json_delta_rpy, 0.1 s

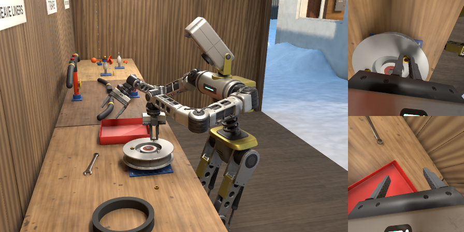R 541 -328 170, 71 5 -71, 59 -60 54, 88. L 421 -4 115, 0 0 -100, -93 36 0, 16. Base. Camera 1026 1362 753, -44 -84 -33, -89 46 0

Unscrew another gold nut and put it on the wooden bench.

{"left": {"position": {"x": 0.4, "y": 3.0, "z": 5.4}, "rotation": {"roll": -0.1, "pitch": 0.0, "yaw": -0.8}, "grip": 0.07}}
